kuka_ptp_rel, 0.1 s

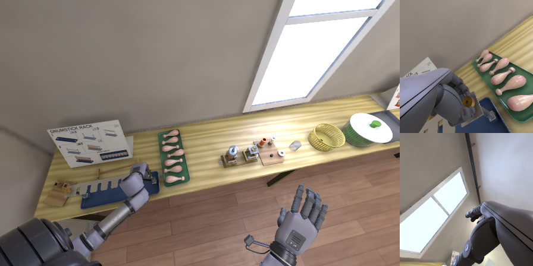R joints -25 3 138 164 14 -164, 447 -165 519, 89 -5 -45, 46 1 89, 96, tips 15 -12 123, 26 105 124, 5 106 125, -16 106 122, -40 102 103. L joints -32 18 106 -20 -55 69, 275 432 196, -1 0 -100, -67 -74 0, 18, tips 16 -30 124, 22 -63 125, 5 -63 125, -11 -40 58, -27 -38 54. Torso joints 783. Base. Camera 218 38 1043, 45 30 -84, 55 -83 0

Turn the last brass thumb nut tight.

R: PTP_REL {A1 -0.01, A2 0.11, A3 0.06, A4 -0.16, A5 0.08, A6 0.22}
L: PTP_REL {A1 -2.01, A2 3.88, A3 0.15, A4 6.87, A5 6.96, A6 -10.18}
L: GRIP(3.6)
L: SET_thumb({thumb_x -0.9, thumb_y 0.6, thumb_z 1.0})
